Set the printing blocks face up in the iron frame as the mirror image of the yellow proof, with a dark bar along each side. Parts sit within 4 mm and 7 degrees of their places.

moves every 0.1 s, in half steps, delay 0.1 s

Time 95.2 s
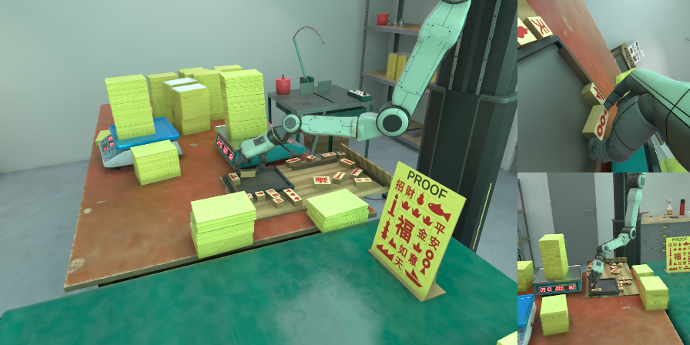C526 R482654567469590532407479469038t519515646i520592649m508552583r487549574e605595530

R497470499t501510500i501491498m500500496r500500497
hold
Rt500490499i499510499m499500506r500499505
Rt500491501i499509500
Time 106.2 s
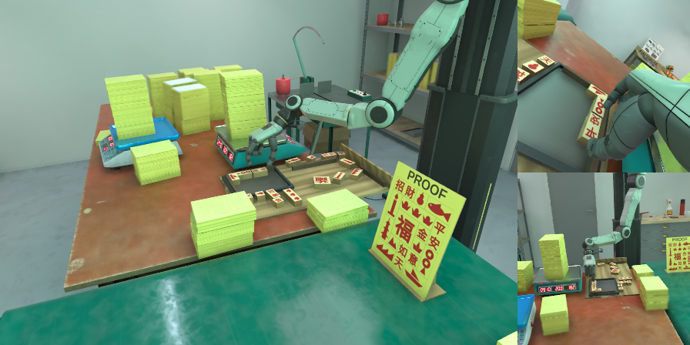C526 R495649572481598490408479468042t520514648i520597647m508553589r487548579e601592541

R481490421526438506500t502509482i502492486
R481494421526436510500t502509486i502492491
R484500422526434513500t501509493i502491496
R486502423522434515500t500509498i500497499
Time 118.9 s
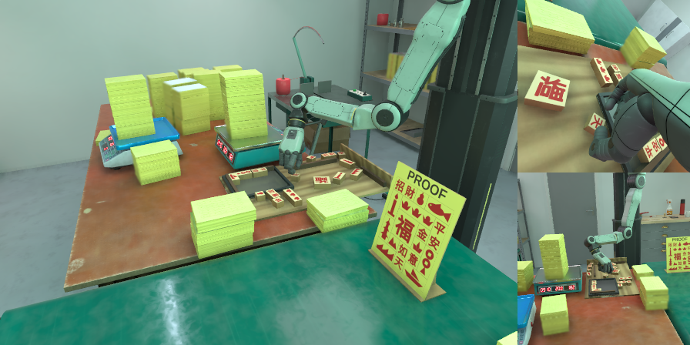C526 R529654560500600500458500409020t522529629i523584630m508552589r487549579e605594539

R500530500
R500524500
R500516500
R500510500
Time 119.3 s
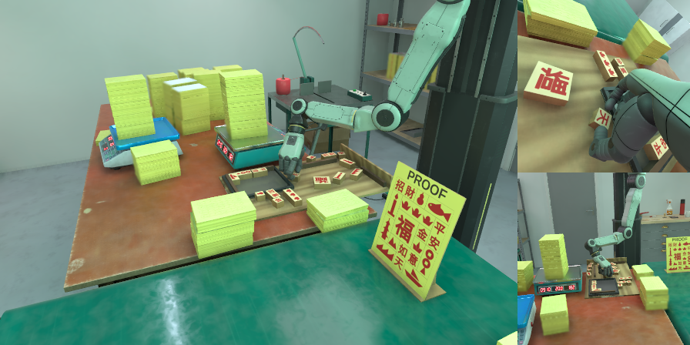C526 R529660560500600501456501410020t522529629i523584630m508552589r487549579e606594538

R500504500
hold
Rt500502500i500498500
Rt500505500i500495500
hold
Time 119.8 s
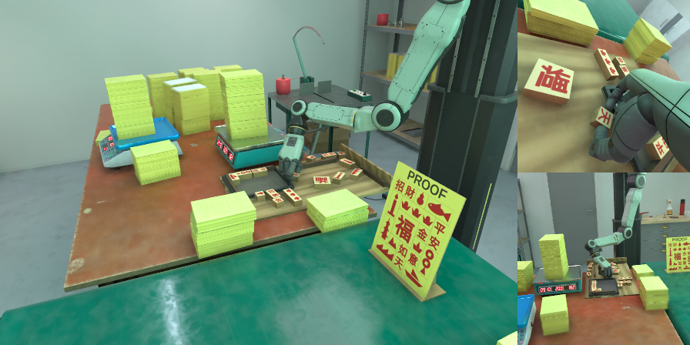C526 R529661560500600501456501410018t522530629i523583630m508552589r487549579e605594538

Ri501495500
Rt500497500i500499500
Rt500501499i500497499m500500499r500500499
Rt501506498i501493497m500500496r500500496
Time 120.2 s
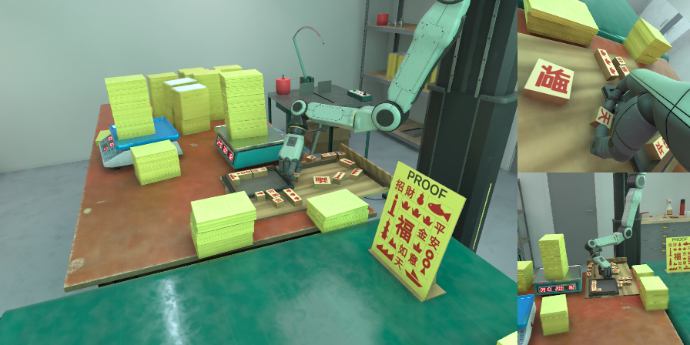C526 R529661560500600501456501410015t522531629i523579631m508552589r487549579e606594538

Rt501509497i501491496
Rm500500496r500500496
Rt501510497i502490496m500500496r500500497
Rm500500496r500500497
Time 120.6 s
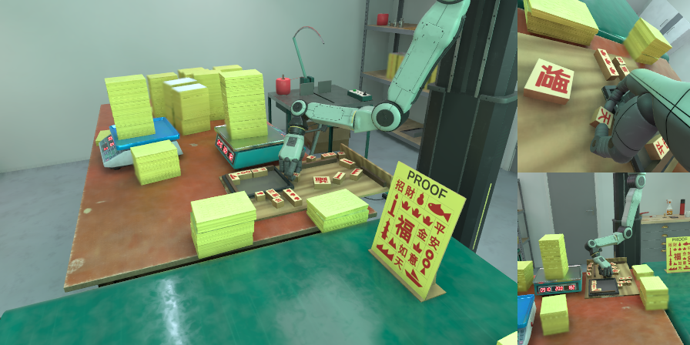C526 R529661560500600501456501410012t522534628i523577630m508553584r487549574e606594538

Rm500500496r500501497
Rm500500496r500501497
hold
R500492500m500501497r500501497
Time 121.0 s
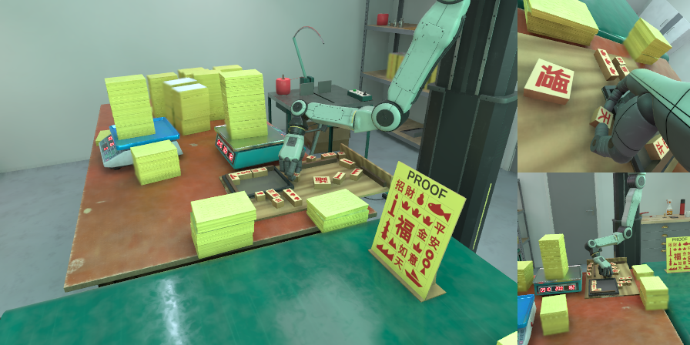C526 R529661560500600501456501410012t523534628i524578630m508553579r487550571e606594538

R500484500
R500472500
R497462499498504501500m500501499r500501499
R486454496498518501500
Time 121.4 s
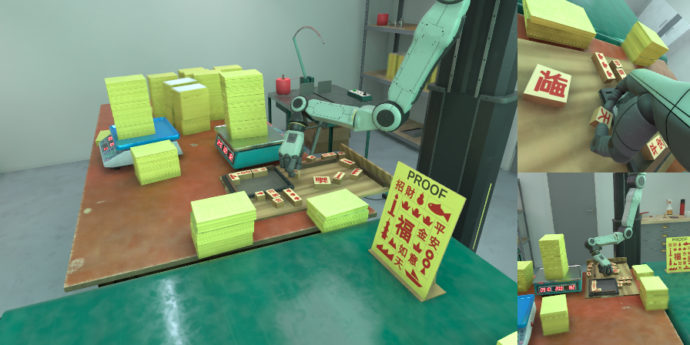C526 R528656560500600501456501410012t523534628i524578630m508554577r487551568e606594538

R474456494497536502500
R460474490495552503500
R450494489495564503500
R448504485496570505500
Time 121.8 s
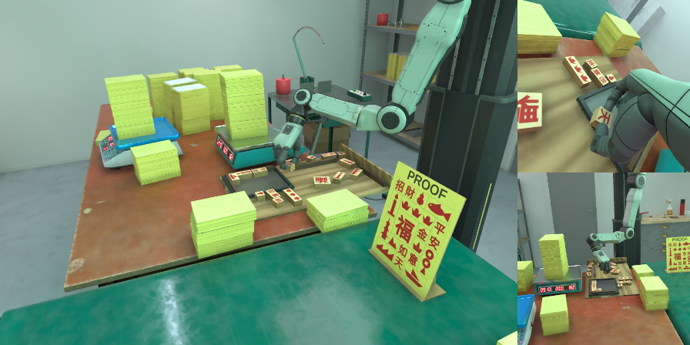C526 R521649559498600498430498428013t523534628i524578630m508554576r487551568e609595535

R447504486495570507500
R451502486498568508500
R454502487500564509500
R457504489500556509500
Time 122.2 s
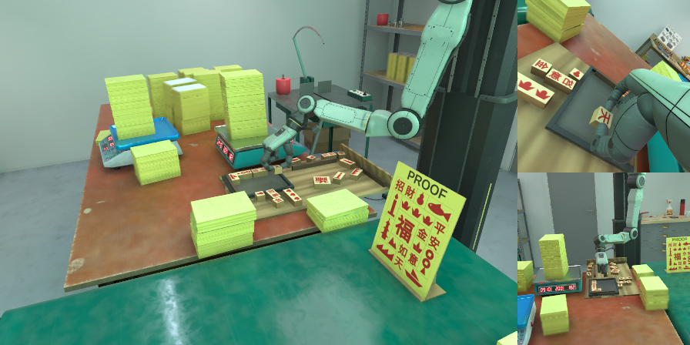C526 R510649556493600497404493473013t523534628i524578630m508554576r487551568e615597528

R463504491501550506500
R466504489501548506500
R467502491501544506500
R467502491503542505500
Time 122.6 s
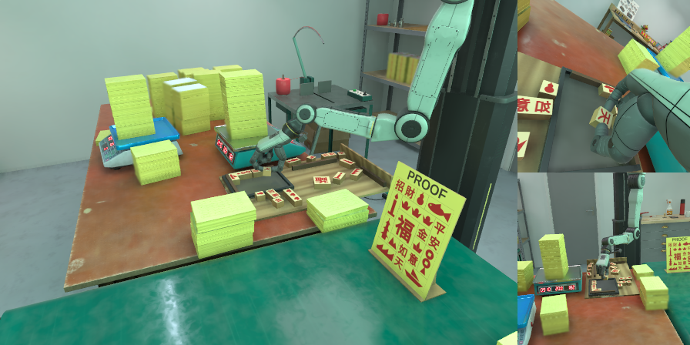C526 R501650554489599500401489512013t523534628i524578630m508554576r487551568e618598524

R467502491503540505500
R469502490503540505500
R470502492502540503500
R470502492504540503500
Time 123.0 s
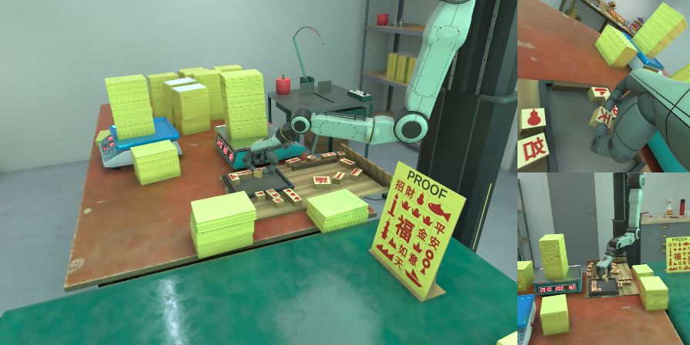C526 R494650552486599506410485541013t523534628i524578630m508554576r487551568e616598522

R467500491505540504500
R466502489502542503500
R464502488502546503500
R462500489505548504500
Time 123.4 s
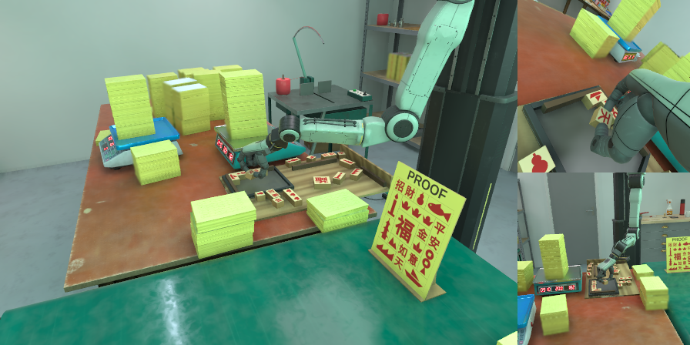C526 R487651550487598512428482567013t523534628i524578630m508554576r487551568e607596521

R462500489505548502500
R462502489505548502500
R466500489504540503500
R475498493503528501500
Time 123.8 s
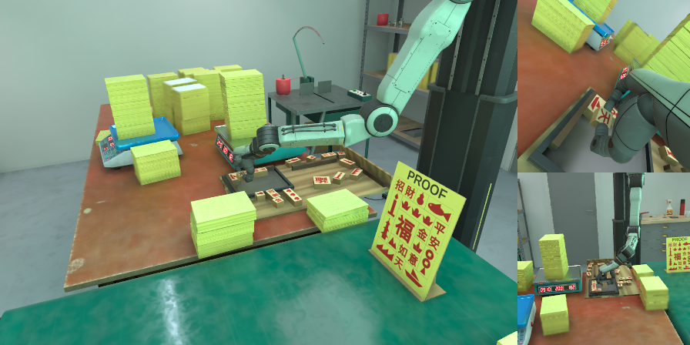C526 R479651548490598520457478588013t523534628i524578630m508554576r487551568e588589517

R486498496503518501500
R496498497500508500500
hold
hold
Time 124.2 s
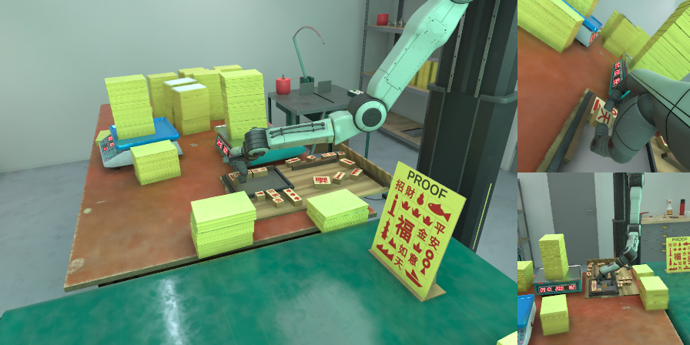C526 R476651547492597522468477592013t523534628i524578630m508554576r487551568e579584515

hold
R503514501504500503500
R504528500507500505500
R502528499
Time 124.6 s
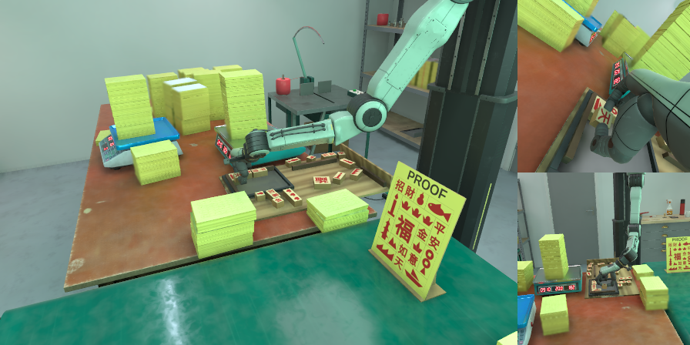C526 R477653548491597523468475591013t523534628i524578630m508554576r487551568e579584515

R500522500
R500516500
R501514502
R497508502
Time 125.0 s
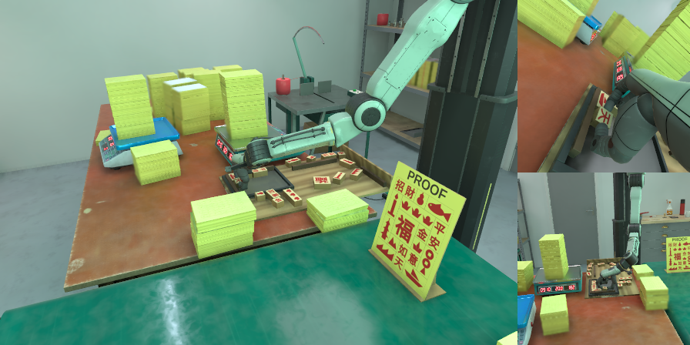C526 R477658548490596525468473591013t523534628i524578630m508554576r487551568e578583514

R493502504
R493500504
R493500504
hold
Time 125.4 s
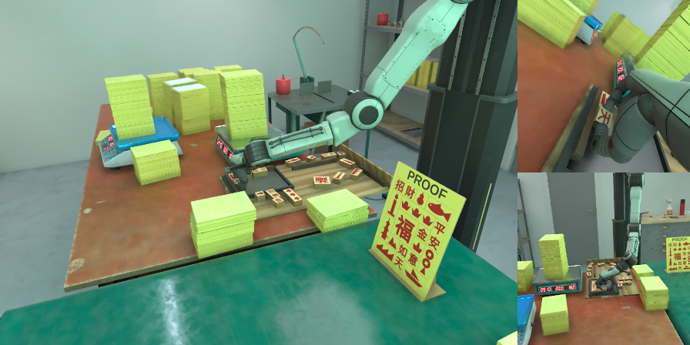C526 R475658548490596525468473591013t523534628i524578630m508554576r487551568e576582514

R497502499t501507498i501492497
Rt500502499i500497499
Rt500499500i500500501
Ri500501500
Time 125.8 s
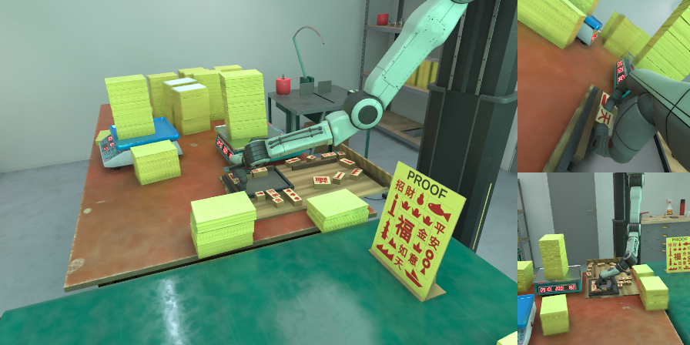C526 R475658548490596525468473591013t522534629i523578630m508554576r487551568e575582514

Ri500501500
Rt500499499i500502500
Rt501497500i500503500
Rt501497500
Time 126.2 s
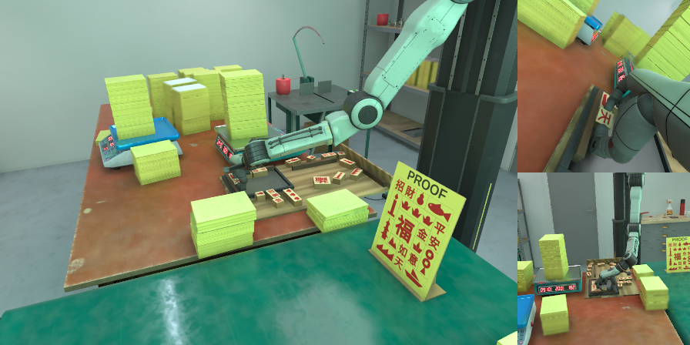C526 R475658548490596525468473591016t522532628i523579630m508554576r487551568e575582514

R500500500i500503501
R500496500t500500499
R500492500t500501500
R500480500m500499504r500499503
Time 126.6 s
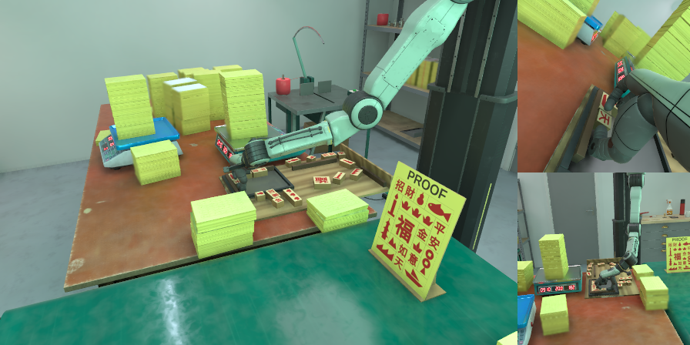C526 R475658548490596525468473591019t523530628i523582631m508554576r487551568e575582514

R500472500i499500500m500498508r500498507
R500480500m500498509r500497508
Rt499500500m500499508r500499507
Rm500500505r500500505
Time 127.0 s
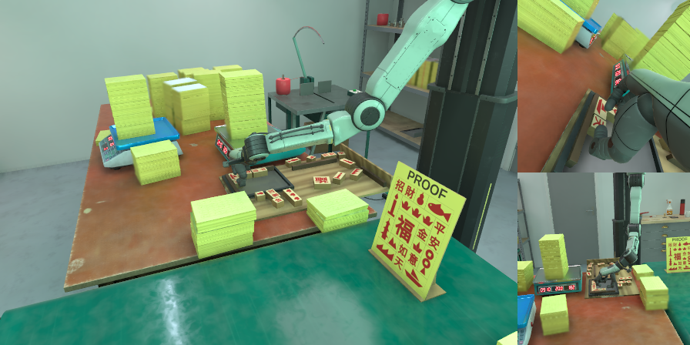C526 R475653548490596525468474591018t523531629i523582631m508552585r487548575e577583514

Rm500500503r500500503
R505500502t500498500i500501500
R527500512499496498500m500500501r500500501
R550500524496490497500
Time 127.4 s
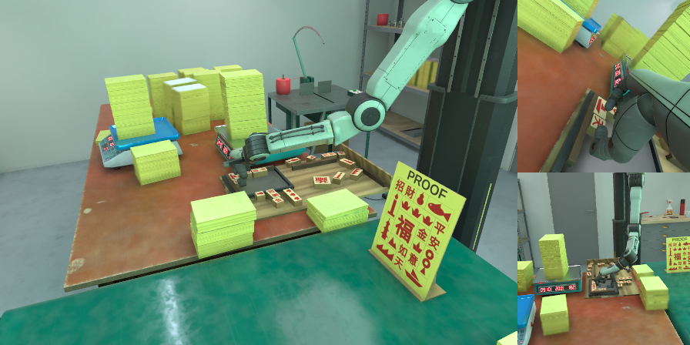C526 R476654549490596524468474591019t522530629i523583631m508552589r487548579e578583514

R565498530495488498500
R578498532495488498500
R586500530495486498500
R595502530494484497500
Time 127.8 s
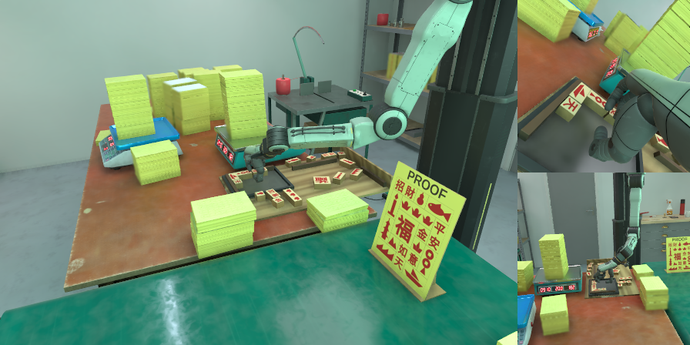C526 R492653555490598519459478588020t522529629i523583631m508552589r487549580e596593518

R606502530495482496500
R614500528495482496500
R619500525493482495500
R622502521493480495500
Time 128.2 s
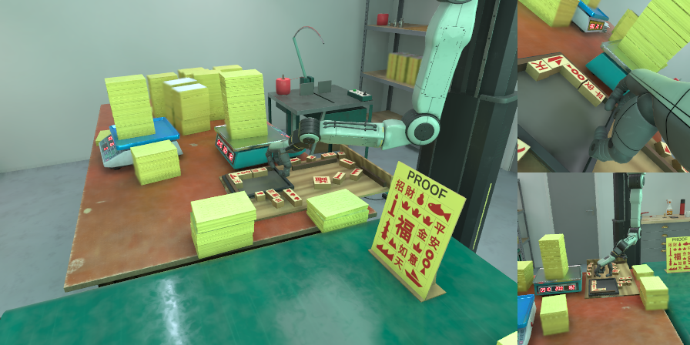C526 R515653561490599513446484583020t522529629i523583631m508552589r487549580e623599520

R622502517494480494500
R621502512494482494500
R621502508494484494500
R617500503496484493500
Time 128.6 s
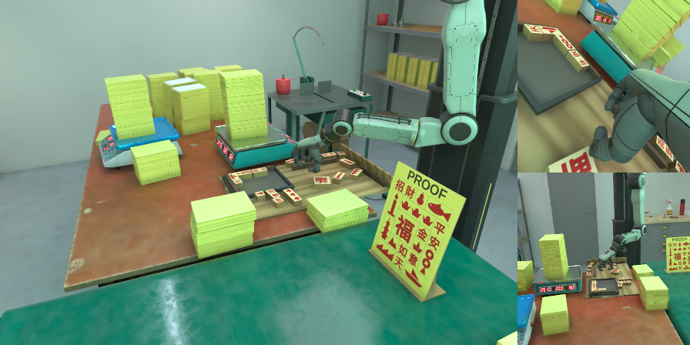C526 R543654564493600507434490574020t522529629i523583631m508552589r487549580e649597513

R601500501497486495500
R590502500497486495500
R581502498497488495500
R571502497497490495500
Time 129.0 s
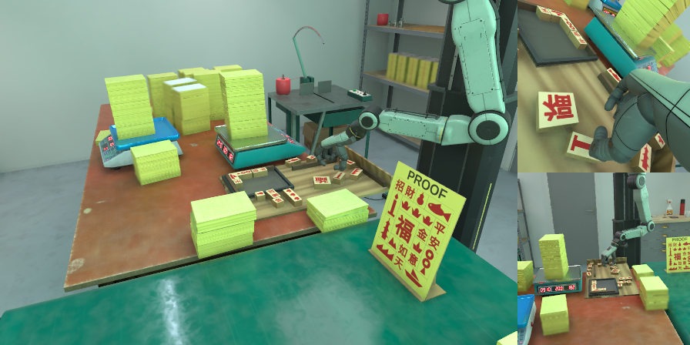C526 R565653564496600503425495566020t522529629i523583631m508552589r487549580e663592498

R566502495497490495500
R564500496498492497500
R562500495498492497500
R556500494498492497500
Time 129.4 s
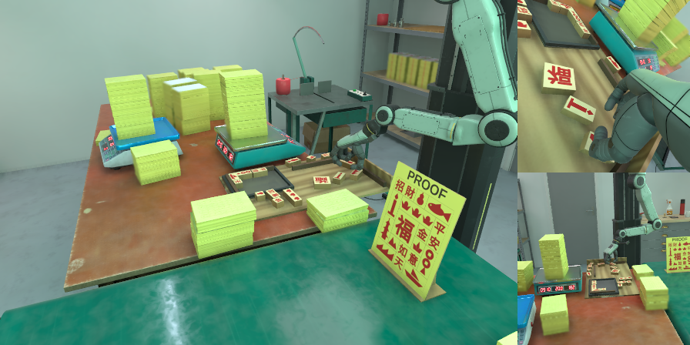C526 R580653562498600501421498561020t522529629i523583631m508552589r487549580e663587483

R546502492498494497500
R532502496500496496500
R517500497
R507500501499498498500
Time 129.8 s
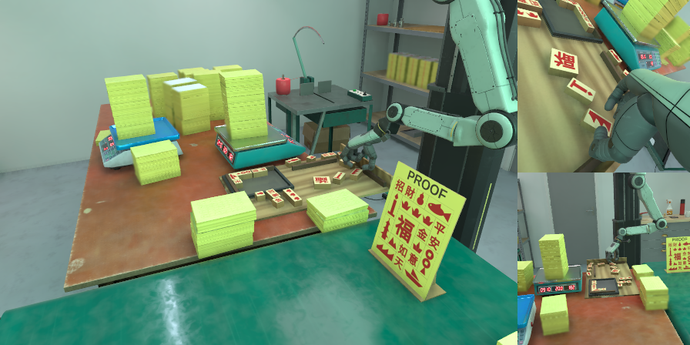C526 R589654561500600500418500558020t522529629i523583631m508552589r487549580e656584472

hold
R500500500500500500500
hold
hold
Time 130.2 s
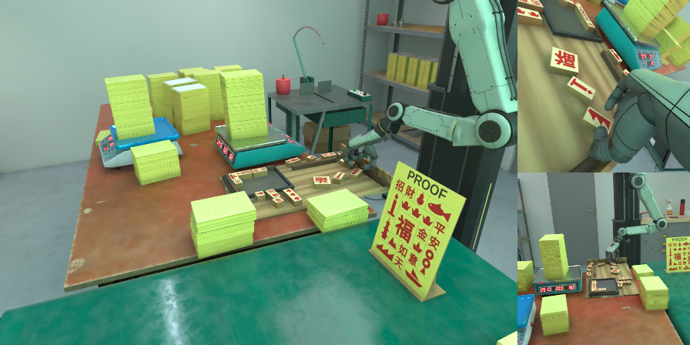C526 R590654561500600500418500557020t522529629i523583631m508552589r487549580e654584471

R497500502
R492500507500498500500
R492500507
hold
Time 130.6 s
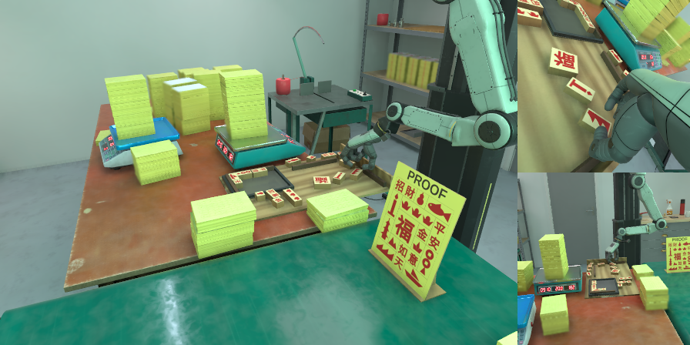C526 R589653562500600500418500557020t522529629i523583631m508552589r487549580e655585472

hold
R500502500
R501514502
R501526502
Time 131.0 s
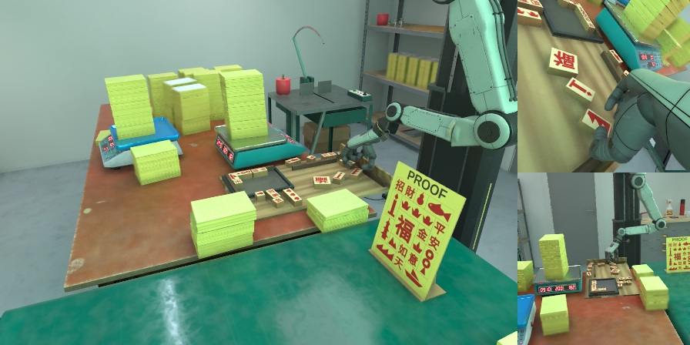C526 R588654562500600500418500557020t522529629i523583631m508552589r487549580e655585473

R500528500
R500522500
R500516500
R500510500
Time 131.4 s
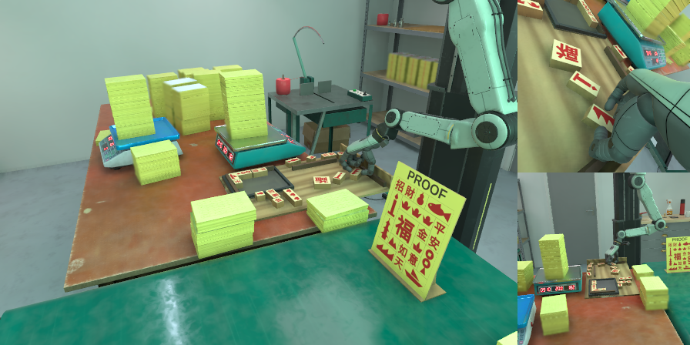C526 R589660562500600500418500557020t522529629i523583631m508552589r487549580e654586473

R500506500
hold
hold
Rt500502500i500498500
Rt500505500i500495500
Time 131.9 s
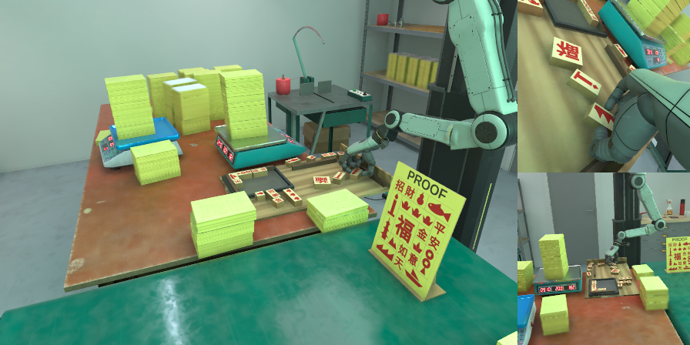C526 R589661562500600500418500557020t522529629i523583631m508552589r487549580e654586474

Ri501495500
Ri501495500
Rt500498500i500499500
Rt500501499i500496498m500500499r500500499
